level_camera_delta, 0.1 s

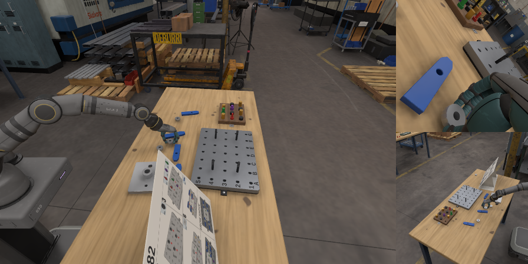R -141 616 726, 0 100 0, 98 0 19, 25, tips 13 19 105, 18 57 106, 3 56 105. Base. Camera 633, -1 61 79, 100 1 0

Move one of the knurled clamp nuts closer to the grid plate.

R500500500500500500485t500506499i500496499m500497499
